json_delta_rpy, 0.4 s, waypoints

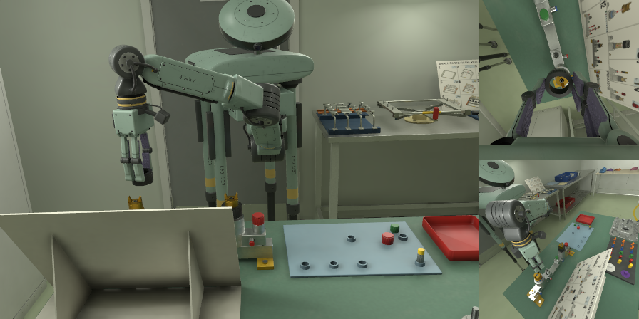R 579 -430 1094, 0 1 -100, 83 -55 -1, 48. Base. Camera 1548 -450 1425, -92 24 -32, 27 96 -5

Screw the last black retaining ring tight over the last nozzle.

{"arm": {"position": {"x": -8.3, "y": -23.0, "z": -20.8}, "rotation": {"roll": -0.4, "pitch": -0.3, "yaw": 3.2}, "grip": 0.36}, "base": {"forward": -0.1, "left": 0.1, "turn_left": 0.0}}
